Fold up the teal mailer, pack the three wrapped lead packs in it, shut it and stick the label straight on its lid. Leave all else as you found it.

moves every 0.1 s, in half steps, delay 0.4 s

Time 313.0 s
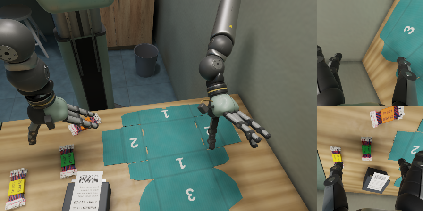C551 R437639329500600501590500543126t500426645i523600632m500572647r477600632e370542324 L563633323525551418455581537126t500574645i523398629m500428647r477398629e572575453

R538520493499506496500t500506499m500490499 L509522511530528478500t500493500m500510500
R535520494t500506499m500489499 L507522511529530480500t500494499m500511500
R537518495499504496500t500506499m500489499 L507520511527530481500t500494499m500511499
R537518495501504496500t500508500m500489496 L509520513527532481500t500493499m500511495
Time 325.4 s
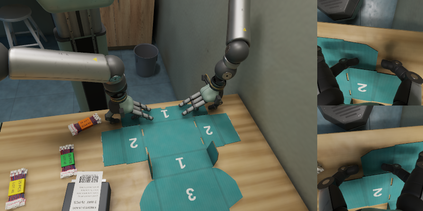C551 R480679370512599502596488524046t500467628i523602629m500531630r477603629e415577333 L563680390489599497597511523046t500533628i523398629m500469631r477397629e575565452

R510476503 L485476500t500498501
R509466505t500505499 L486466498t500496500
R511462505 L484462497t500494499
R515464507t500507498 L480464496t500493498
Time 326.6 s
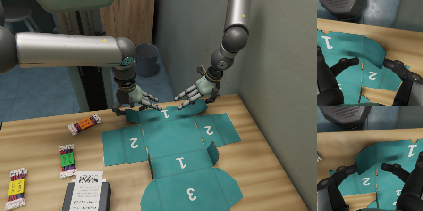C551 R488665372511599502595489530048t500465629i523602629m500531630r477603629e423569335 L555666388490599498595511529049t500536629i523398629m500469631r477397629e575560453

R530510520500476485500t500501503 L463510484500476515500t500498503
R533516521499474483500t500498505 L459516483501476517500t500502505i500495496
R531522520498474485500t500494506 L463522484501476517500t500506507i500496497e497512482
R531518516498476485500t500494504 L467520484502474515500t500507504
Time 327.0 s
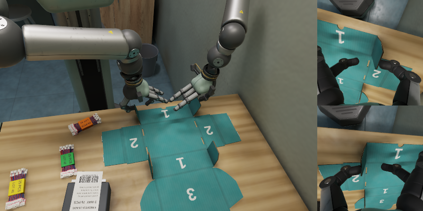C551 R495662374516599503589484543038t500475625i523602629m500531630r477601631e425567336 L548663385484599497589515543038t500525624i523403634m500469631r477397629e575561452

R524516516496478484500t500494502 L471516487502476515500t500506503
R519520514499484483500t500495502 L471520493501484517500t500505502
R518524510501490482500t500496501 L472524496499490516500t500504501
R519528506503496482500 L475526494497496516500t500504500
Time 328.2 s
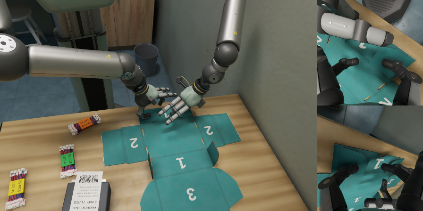C551 R510674381541591510567463565047t500466631i523602629m500531630r477602629e422578337 L533674379459591490567537564048t500534631i523398630m500469631r477397629e573569449

hold
R496480501 L499480502
R492448500e496468486 L504448501
R484426497e490452478 L511424504500500500500
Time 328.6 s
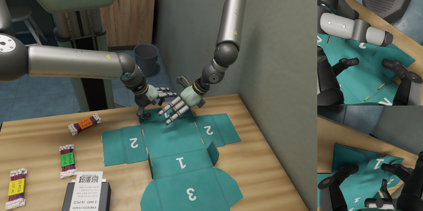C551 R510674381541591510567463565047t500466631i523602629m500531630r477602629e422578337 L533674379459591490567537564047t500534630i523398630m500469631r477397629e573569449

R476422495t500501499e482450476 L517420507
R466436489499500504500e483454480 L530434505502500494500t500499499
R454456480496500513500t500501498 L547456502504500487500
R444472470495500522500 L562474502506502479500
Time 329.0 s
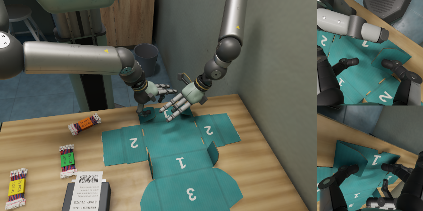C551 R508665380541591510567463565046t500466631i523602629m500531630r477602629e421572334 L535665379459591490567537564047t500534630i523398630m500469631r477397629e575565452

R437484466494498525500 L571482501508500475500
R436490455497504524500 L580486493505506476500t500500499
R444492439502516515500e464476482 L586488480499520483500e498484466
R445492427503522509500 L592490472495528488500e499484456
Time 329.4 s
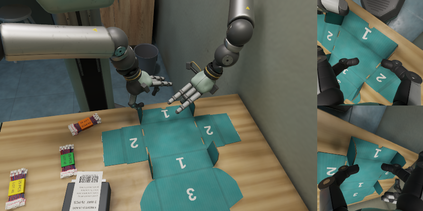C551 R499654376533594508570470565045t500468629i523602629m500531630r477602629e418563331 L545655380467594492570530565046t500533630i523398630m500469631r477397629e576559454

R446492423503524509500 L593490470497530491500
R448496425503524509500 L592506474497532491500
R448500425502524507500 L589528477495532488500
R448516432502524507500 L572548483497528489500
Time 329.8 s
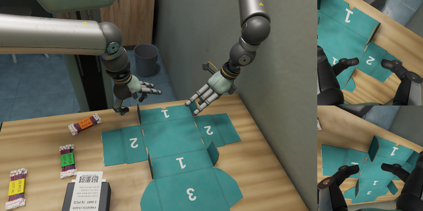C551 R486652364522597505579479558045t500468629i523602629m500531630r477602629e409557327 L565653376479598495581520556046t500533629i523398630m500469631r477397629e575556448

R449536442502526507500 L556556488499526491500
R453550454502524507500 L538552493498522493500
R460556467500520506500e481526500 L524542497498516493500
R471548479501516504500e493520502 L513524498497508495500
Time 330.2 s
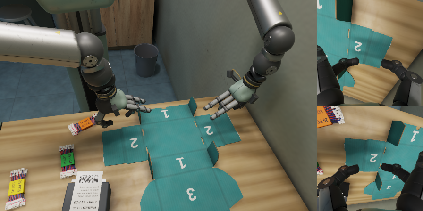C551 R474653347517598504589483542045t500468629i523602629m500531630r477602629e397557324 L584658371485599497592515535046t500533629i523398630m500469631r477397629e573557437

R477536487499512504500
R486520491499508502500
R492508498 L497496501500500500500
hold
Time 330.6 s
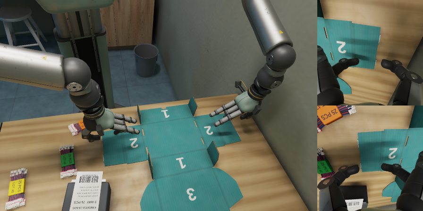C551 R466664339513599504595487527045t500468629i523602629m500531630r477602629e392562324 L591668369488599498596512524046t500533629i523398630m500469631r477397629e570561431

hold
hold
R499518502 L496518501
R501538503 L494538500
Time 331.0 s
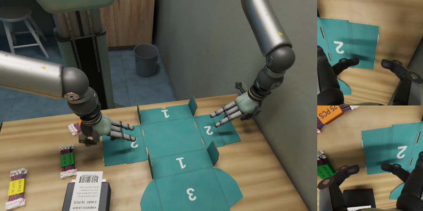C551 R465667338512599503596488524045t500468629i523602629m500531630r477602629e391563324 L591668369488599497596512523046t500533629i523398630m500469631r477397629e570561431

R504546501 L494546500
R504542501 L496542499
R501534503 L494534500
R501522503 L492522500
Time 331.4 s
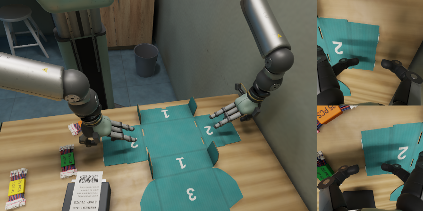C551 R465671338512599503596488524045t500468629i523602629m500531630r477602629e392566325 L591672369488599498596512523046t500533629i523398630m500469631r477397629e569564429

R499510502
hold
L496504501t500500501
Rt500499502 Lt500500502
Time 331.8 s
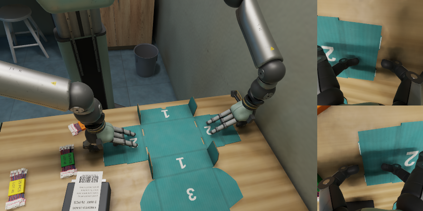C551 R466679338512599503596488524045t500468628i523602629m500531630r477602629e394571326 L590680369488599498596512524046t500532628i523398630m500469631r477397629e567568426

R501504503 L493504502
R509504505 L485502500
R517502507 L476502497
R522502509t500500502 L472502496t500500502
R522500509t500500502 L474498496
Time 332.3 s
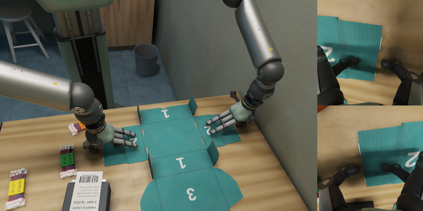C551 R466679338511599503596488524045t500468628i523602629m500531630r477602629e395571326 L590680369489599497597511524046t500532628i523398630m500469631r477397629e567569426

R515488507 L480488498t500500502
R513476506t500503502e505486497 L482476499t500497501
R515468507t500506500e509480497 L480468498
R519466508t500508498 L474466496t500493498
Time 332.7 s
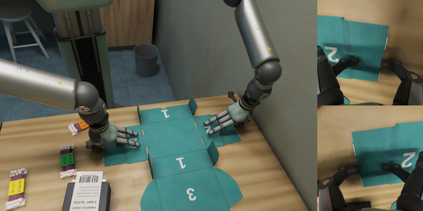C551 R469679339511599502597489524048t500465629i523602629m500531630r477602629e399571327 L587679368490599497597511524048t500534629i523398630m500469631r477397629e568568427

R526470510t500510497 L468470494t500490497
R532472510t500513497 L463474491t500487497
R536472511t500516496 L459476490t500484495e500484492
R540474512t500520494 L457478489t500480493e500486494
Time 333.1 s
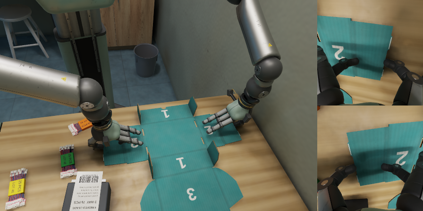C551 R471675339511599503597489524053t500460632i523602629m500531630r477602629e399569326 L585676367489599498596511524053t500540632i523398630m500469631r477397629e569566429

R544478514t500524493 L454482488t500477493
R548482515t500528493 L450488487t500474493
R554486516t500531493 L446496485t500472493
R557492518t500532493 L441504486t500473494
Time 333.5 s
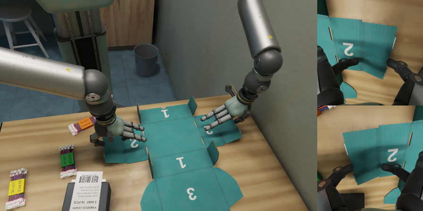C551 R474670340510599502597490524059t500453634i523602629m500531630r477602629e403566326 L582670367490599498596510524060t500546633i523398630m500469631r477397629e570562431

R559502518 L445516487t500479498
R548510513 L463518493t500492503
R537496509t500498500 L467500492t500500505
R526494512t500490502 L463494497t500504505
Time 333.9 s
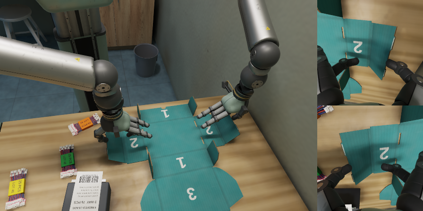C551 R480664342508600501597492524061t500452633i523602629m500531630r477602629e411563328 L574663365492600497597508524046t500533626i523398630m500469631r477397629e571560431

R510496509t500488503 L473494500t500506504
Rt500492501 Lt500507503
Rt500496500 Lt500507502
Lt500507501
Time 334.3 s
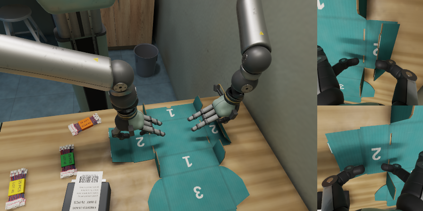C551 R492665344511599503596489524036t500477627i523602629m500531630r477602629e417565331 L566666362488599498596512524034t500521628i523398630m500469631r477397629e571561431

Lt500507501
Lt500507501
R484498497 L499496504t500507502
R460496488 L499490504
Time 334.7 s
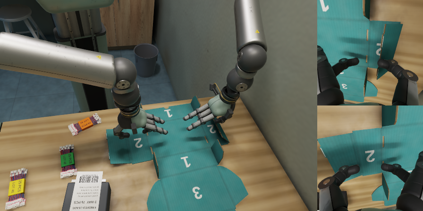C551 R492665345512599503596488524045t500468629i523602629m500531630r477602629e417565331 L564665362488599497597512523040t500526630i523398630m500469631r477397629e570561430

R441494480500498500500e450488478 L487492500501500498500t500505501
R435494480e444488479 L463500493500500494500t500503500
R435494480500498500500e447488482 L447508488501498490500
R437496481500498500500 L447512490504498489500
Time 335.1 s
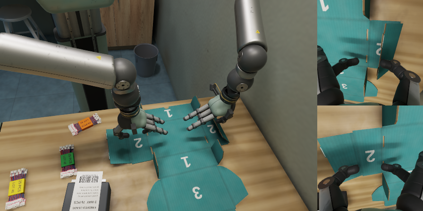C551 R490665344512599503596488524045t500468629i523602629m500531630r477602629e413565330 L564665362488599497596512523045t500532630i523398630m500469631r477397629e571561431

R450508485 L447514490504498489500t500499500
R469528491 L446516492503498490500
R486542498 L458520493502500492500t500498500
R492546500 L480526496501500496500t500497500
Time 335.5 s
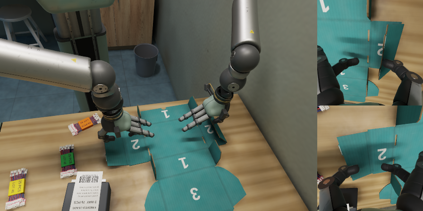C551 R478664340512599503596488525045t500468629i523602629m500531630r477602629e404563326 L558665361492600498597508524049t500536631i523398630m500469631r477397629e570561429

R494540500 L496530501
R496532501 L499532502t500497500
R499526504 L497532501e491512489
R499524502 L497534501
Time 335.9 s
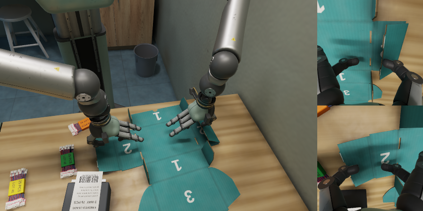C551 R471670338512599503596488525045t500468629i523602629m500531630r477602629e398567325 L547670359500600500597500525049t500536631i523398630m500469631r477397629e566565421

R500518500 L499526502t500500501
Lt500501501
hold
R499508502t500499502
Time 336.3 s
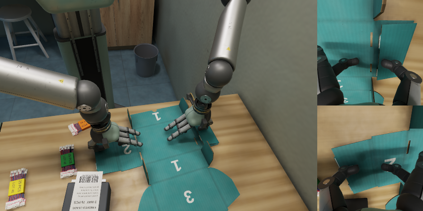C551 R471678338512599503596488526045t500468629i523602629m500531630r477602629e399571327 L547677359500600500597500525045t500532630i523398630m500469631r477397629e564568419

Rt500499503
Rt500498503 L497506501t500502502
Rt500498504 L497510501
L497512501
